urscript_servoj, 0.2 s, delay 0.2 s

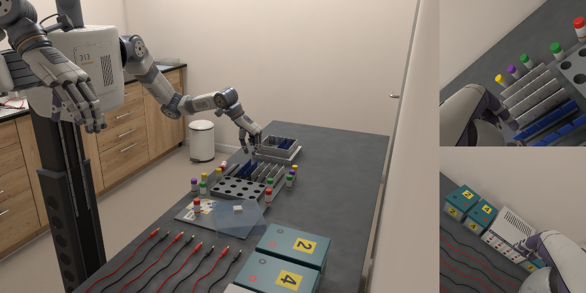R joints 102 87 -72 123 -95 85 -144, 444 -376 423, 0 0 -100, 100 0 0, 96, tips 15 -12 123, 21 106 124, 4 106 125, -13 107 122, -28 104 102. L joints 5 38 -5 112 29 -73 20, 515 336 94, 1 0 -100, -100 -2 -1, 4, tips 15 -33 124, 16 -61 125, 6 -44 74, -10 -40 66, -21 -39 59. Torso joints 826. Base. Camera 985 -832 632, -42 82 -38, 89 45 -1
servoj([1.7720, 1.5116, -1.2484, 2.1465, -1.6587, 1.4829, -2.5072]) # right
rq_move(0) # right
set_thumb([0.015, -0.012, 0.123]) # right
set_index([0.021, 0.106, 0.124]) # right
set_middle([0.004, 0.106, 0.125]) # right
set_ring([-0.013, 0.107, 0.122]) # right
set_little([-0.028, 0.104, 0.102]) # right
servoj([0.0806, 0.6715, -0.0951, 1.9583, 0.5007, -1.2681, 0.3420]) # left
rq_move(244) # left
set_thumb([0.015, -0.033, 0.124]) # left
set_index([0.016, -0.061, 0.125]) # left
set_middle([0.006, -0.044, 0.074]) # left
set_ring([-0.010, -0.040, 0.066]) # left
set_little([-0.021, -0.039, 0.059]) # left
set_torso([0.826])
set_base([0.000, 0.000, 0.0000])

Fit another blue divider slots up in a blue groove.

servoj([1.7718, 1.5125, -1.2485, 2.1477, -1.6586, 1.4825, -2.5066]) # right
servoj([0.0768, 0.6284, -0.1541, 1.9901, 0.4378, -1.2899, 0.3726]) # left
rq_move(245) # left
set_index([0.016, -0.062, 0.126]) # left
set_middle([0.006, -0.044, 0.075]) # left
set_little([-0.021, -0.040, 0.059]) # left
set_base([0.000, 0.000, 0.0003])
